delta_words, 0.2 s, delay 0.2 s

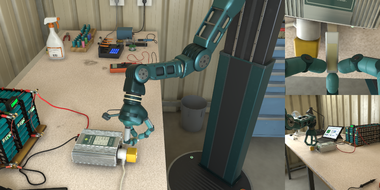R -14 623 691, 15 99 1, 47 -8 88, 15, tips 0 -19 137, 15 9 137, -9 5 134. Camera 687, 0 53 85, 100 0 0

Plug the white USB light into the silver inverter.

R left 1 up 2 away 1 tipaway 0 close 15t500510493i488490490m504498498
